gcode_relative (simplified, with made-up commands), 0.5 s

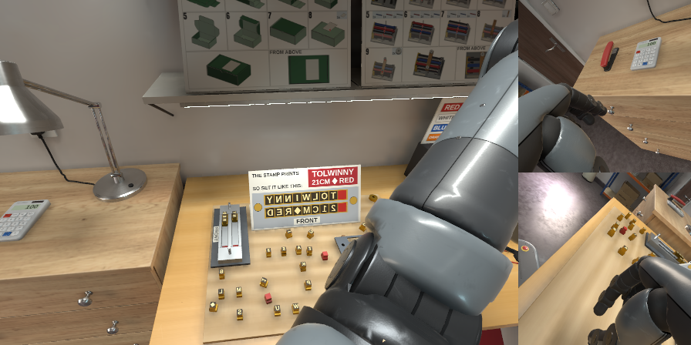R 6 -550 955, 1 0 -100, 72 69 1, 6, tips 17 31 123, 25 63 124, 6 44 75, -13 40 67. L 569 209 1183, 0 0 -100, -100 0 0, 96, tips 17 13 122, 29 -106 123, 6 -107 125, -18 -107 121. Base. Head -51 38. Camera 105 -67 1494, 50 -62 -61, -78 -63 0

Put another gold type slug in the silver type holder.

T1 G91 G1 X-84.7 Y-27.2 Z-21.3 A-0.1 B0.2 C4.5 S6.1
